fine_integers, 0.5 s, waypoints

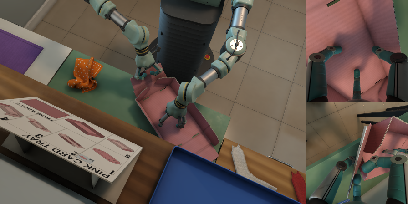R 536 -101 64, 31 31 -90, 80 43 42, 11, tips 0 -2 148, 17 10 108, -16 10 108. L 707 48 26, 24 -20 -95, 74 -60 31, 82, tips 0 50 147, 43 -25 147, -42 -25 147. Base. Camera 1122 56 1191, -38 -8 -92, -28 96 3
53569,-10111,6351,14733,25584,6582,1087,0,-170,14775,1695,989,10804,-1633,967,10799,70665,4848,2597,25751,12210,1965,8237,0,4958,14693,4254,-2509,14655,-4191,-2458,14660,0,0,0

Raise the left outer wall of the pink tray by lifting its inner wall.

52831,-11164,7855,14715,25566,6626,1274,0,559,14324,1704,997,10796,-1642,984,10854,70525,4804,839,25654,12227,1818,10357,0,5030,14694,5208,-3304,14754,-5742,-3557,14660,16,2,0
